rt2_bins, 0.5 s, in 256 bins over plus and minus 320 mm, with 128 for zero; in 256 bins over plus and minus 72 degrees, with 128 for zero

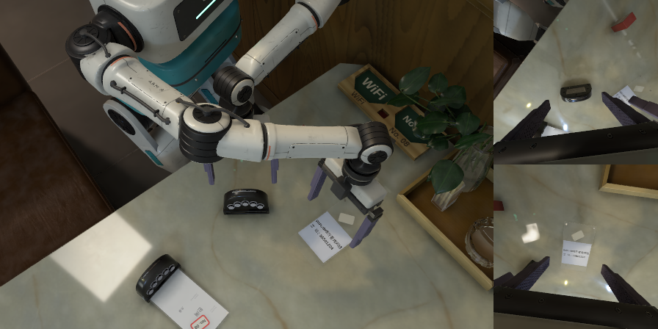R 572 -155 93, -8 -25 -97, 96 -29 0, 128. L 357 -197 111, 15 -21 -97, 81 59 0, 128. Base. Camera 755 -599 1216, -33 34 -88, 80 60 -6

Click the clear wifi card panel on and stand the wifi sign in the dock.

0 127 126 117 128 128 128 0 130 125 114 128 128 128 0 128 128 128
